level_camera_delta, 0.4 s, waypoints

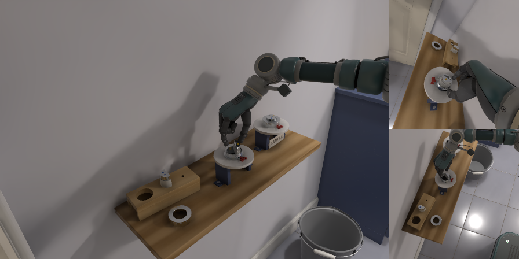R 81 466 735, -7 100 -6, -93 -9 -35, 17, tips 15 25 124, 15 70 126, 7 43 74, -10 40 66, -21 39 59. Camera 573, -3 50 87, 100 7 0

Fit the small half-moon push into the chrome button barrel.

R501494495512506501500t500500500i500500500m500500500r500500499l500500499
